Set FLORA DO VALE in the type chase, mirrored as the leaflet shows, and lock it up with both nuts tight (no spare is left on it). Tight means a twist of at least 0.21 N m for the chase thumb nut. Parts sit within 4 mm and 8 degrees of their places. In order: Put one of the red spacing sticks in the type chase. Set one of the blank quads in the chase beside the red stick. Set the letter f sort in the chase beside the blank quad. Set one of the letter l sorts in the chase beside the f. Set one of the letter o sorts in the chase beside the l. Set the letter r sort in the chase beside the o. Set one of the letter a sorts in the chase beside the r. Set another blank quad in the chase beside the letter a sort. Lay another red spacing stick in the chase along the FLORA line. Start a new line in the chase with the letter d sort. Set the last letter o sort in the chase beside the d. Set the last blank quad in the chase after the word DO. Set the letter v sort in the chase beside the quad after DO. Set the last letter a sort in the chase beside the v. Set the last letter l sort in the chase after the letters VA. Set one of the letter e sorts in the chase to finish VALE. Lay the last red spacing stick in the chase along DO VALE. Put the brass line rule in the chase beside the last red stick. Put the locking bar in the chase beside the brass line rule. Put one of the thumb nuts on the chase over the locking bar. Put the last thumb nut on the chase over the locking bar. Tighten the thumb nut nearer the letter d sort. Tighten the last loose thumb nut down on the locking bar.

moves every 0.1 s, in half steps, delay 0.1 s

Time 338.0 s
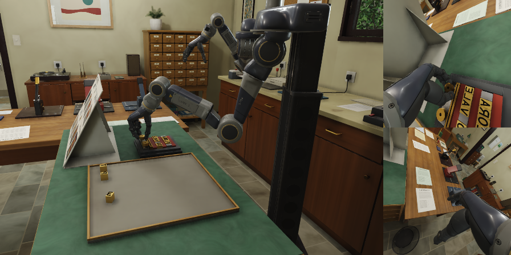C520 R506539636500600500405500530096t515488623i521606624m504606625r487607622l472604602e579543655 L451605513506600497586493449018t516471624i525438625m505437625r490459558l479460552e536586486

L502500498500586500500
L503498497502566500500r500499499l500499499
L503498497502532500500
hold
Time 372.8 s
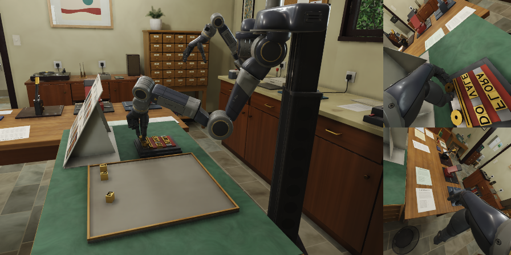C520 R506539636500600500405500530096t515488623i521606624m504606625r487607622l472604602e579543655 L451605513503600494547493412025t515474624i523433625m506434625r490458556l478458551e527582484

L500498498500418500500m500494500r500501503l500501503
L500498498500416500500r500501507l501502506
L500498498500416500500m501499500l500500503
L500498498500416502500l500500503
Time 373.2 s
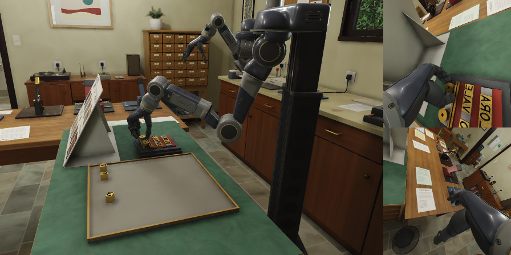C520 R506539636500600500405500530096t515488623i521606624m504606625r487607622l472604602e579543655 L451605513507600497589493456035t515478624i523428626m506428625r490459561l478460556e536586486

L502500498500416502500r500500502l500500502
L502500498500416500500r500500502
L502500498500416500500
L500500498500416500500r500500502l501500501
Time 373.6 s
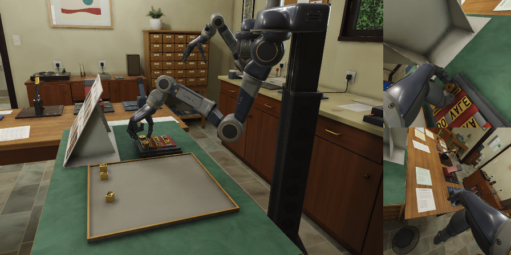C520 R506539636500600500405500530096t515488623i521606624m504606625r487607622l472604602e579543655 L451605513506600502598493518035t515478624i523428626m507428625r490459565l478460558e539587490

L500500498500414500500
L502500498500420500500
L502498498500452500500l500501501
L501498496500484500500
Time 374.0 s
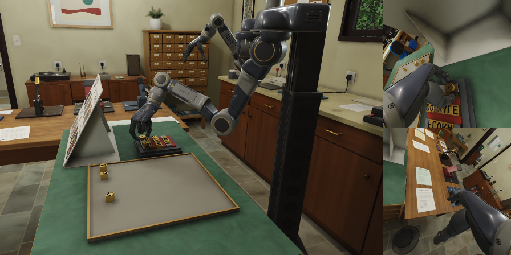C520 R506539636500600500405500530096t515488623i521606624m504606625r487607622l472604602e579543655 L451605513504600505571494570035t515478624i523428626m507428625r490459566l479460559e534584497

hold
hold
Lt500497500i500505500m500504500
Lt500496500
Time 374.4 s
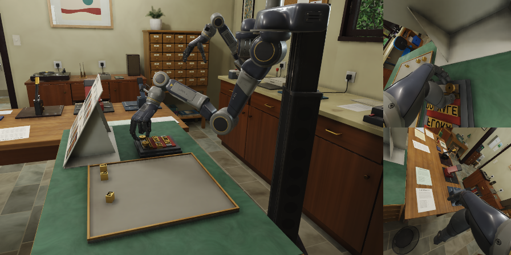C520 R506539636500600500405500530096t515488623i521606624m504606625r487607622l472604602e579543655 L451605512504600505569494572035t515478624i523428626m507428625r490459566l479461560e533583498

Li500506500m500505500
Lt500496500i500506500m500505500
Li500506500m500505500
Lt500497500i500506500m500505500
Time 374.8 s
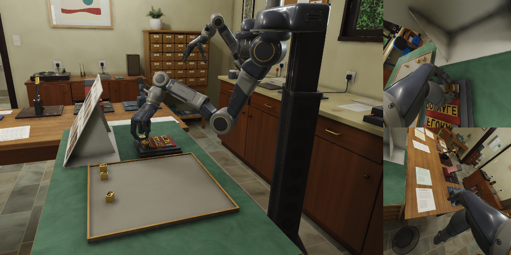C520 R506539636500600500405500530096t515488623i521606624m504606625r487607622l472604602e579543655 L451605512504600505569494572025t515474624i523434626m507434625r490459566l479461560e533583498

Lt500502500i500501499m500502500
Lt501490498i499506498m499504498r500500499l500500499
Lt502479494i498510496m499508496r500500497l501500497
Lt503471490i498514495m499512494
L502498498500506500500t503473490i498514495r500500497l501499497
L502500498500536500500i498515495m500513495r500500497l501500497
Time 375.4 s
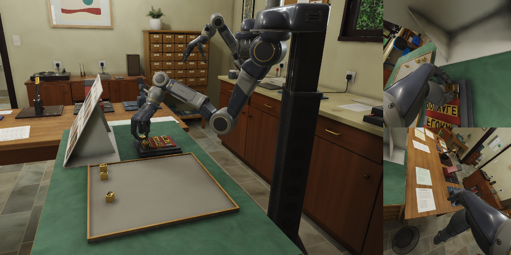C520 R506539636500600500405500530096t515488623i521606624m504606625r487607622l472604602e579543655 L451605513504600505569494572019t515472624i523437625m506437625r490459564l479461558e533583498

L502500498500570500500
L502498498500584500500r500500497l500500498
L502500500500586500500t501474490r500500497l500500498
L502500500500586500500
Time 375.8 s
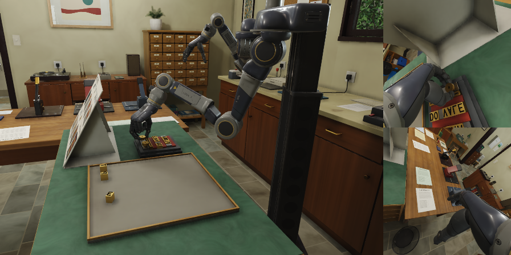C520 R506539636500600500405500530096t515488623i521606624m504606625r487607622l472604602e579543655 L451605513506600502593494536018t516471624i524437625m507437625r491460561l480461555e538586492

L502500500502588500500r499499497l500499498
L502500498502588500500
L502500498500586500500
L502500498500586500500
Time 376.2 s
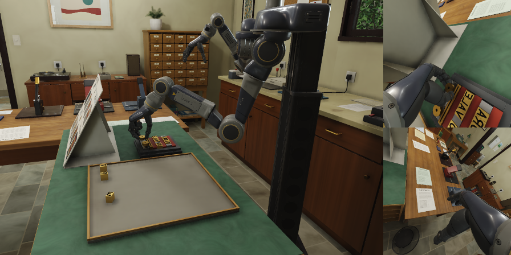C520 R506539636500600500405500530096t515488623i521606624m504606625r487607622l472604602e579543655 L451605513506600498595494471018t515471624i524438625m507437625r490459557l479460552e539587487

L504498499500588500500m499513494r500499499l500499499
L504498499500588500500
L502500498500580498500
L502498498500550500500
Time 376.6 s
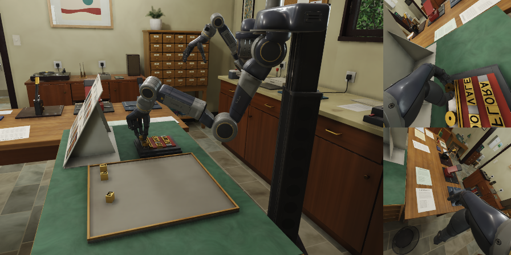C520 R506539636500600500405500530096t515488623i521606624m504606625r487607622l472604602e579543655 L451605513504600494557493418018t515471624i524438625m506437625r490458557l478459551e530584484

Lr500499499l500499500
hold
hold
L502498498500498500500t499486496i499508498m500506498
